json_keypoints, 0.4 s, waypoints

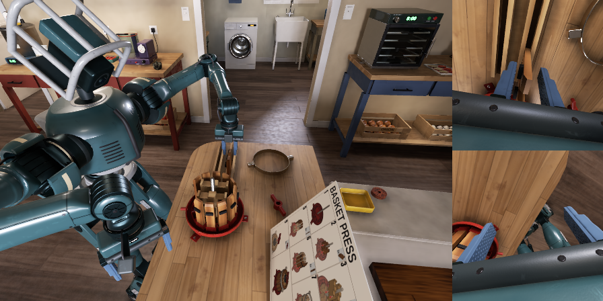R 385 -272 1003, 1 1 -100, -57 -82 -1, 106. L 380 269 916, 0 0 -100, 96 26 0, 34. Base. Camera 665 -440 1504, -31 73 -61, 93 38 -2
{"right": {"points": [383.8, -273.0, 1123.5, 420.7, -220.3, 1004.3, 349.6, -323.8, 1002.7]}, "left": {"points": [380.3, 268.2, 1036.2, 406.4, 275.6, 916.3, 354.5, 261.4, 916.1]}, "base": [0.0, 0.0, 0.000]}

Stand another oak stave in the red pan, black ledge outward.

{"right": {"points": [383.6, -273.0, 1123.3, 420.5, -220.3, 1004.1, 349.4, -323.8, 1002.5]}, "left": {"points": [380.2, 268.3, 1036.4, 390.0, 271.1, 916.4, 370.7, 266.0, 916.4]}, "base": [-0.2, 0.0, 0.000]}
